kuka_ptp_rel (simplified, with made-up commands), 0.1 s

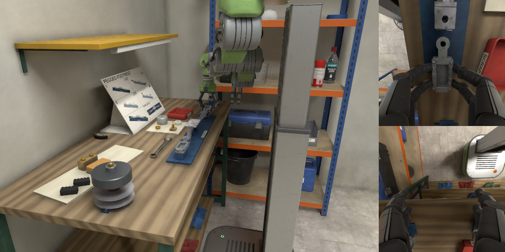R joints 80 -45 88 66 125 142 -45, 137 -519 83, 0 0 -100, 0 100 0, 126, tips 18 -74 147, 18 74 147, -18 74 147, -18 -74 147. L joints -71 56 8 28 144 110 35, 283 -382 59, 0 0 -100, 100 0 0, 33, tips 18 25 146, 18 -24 146, -18 -24 146, -18 25 146. Torso joints 746. Base. Camera 4 1104 505, 24 -91 -35, -97 -25 -1

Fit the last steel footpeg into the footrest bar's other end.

L: PTP_REL {A1 0.13, A2 -2.10, A3 1.69, A4 1.32, A5 -0.68, A6 1.30, A7 -0.81}
L: GRIP(18.2)
